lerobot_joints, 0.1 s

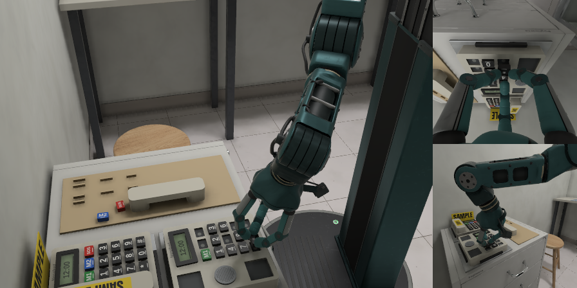R joints -66 26 57 -18 -110 -1, 314 349 78, 35 8 -94, 28 94 18, 15, tips 0 -17 153, 14 8 153, -12 7 150. Torso joints 756. Base. Camera 411 914 696, -4 -81 -58, -100 5 0
{"j1.pos": -66.3, "j2.pos": 25.6, "j3.pos": 56.6, "j4.pos": -18.2, "j5.pos": -110.4, "j6.pos": -1.0, "grip.pos": 10, "thumb_x.pos": 0.0, "thumb_y.pos": -16.9, "thumb_z.pos": 152.6, "index_x.pos": 14.4, "index_y.pos": 8.3, "index_z.pos": 152.7, "middle_x.pos": -11.8, "middle_y.pos": 6.8, "middle_z.pos": 150.2, "t1.pos": 755.5, "forward.pos": 0.0, "left.pos": 0.0, "turn_left.pos": 0.0}

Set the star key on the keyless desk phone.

{"j1.pos": -66.1, "j2.pos": 26.4, "j3.pos": 54.0, "j4.pos": -17.7, "j5.pos": -109.4, "j6.pos": -0.7, "grip.pos": 0, "thumb_x.pos": 0.0, "thumb_y.pos": -13.8, "thumb_z.pos": 151.4, "index_x.pos": 9.9, "index_y.pos": 5.6, "index_z.pos": 150.8, "middle_x.pos": -11.9, "middle_y.pos": 6.6, "middle_z.pos": 150.2, "t1.pos": 755.5, "forward.pos": 0.0, "left.pos": 0.0, "turn_left.pos": 0.0}
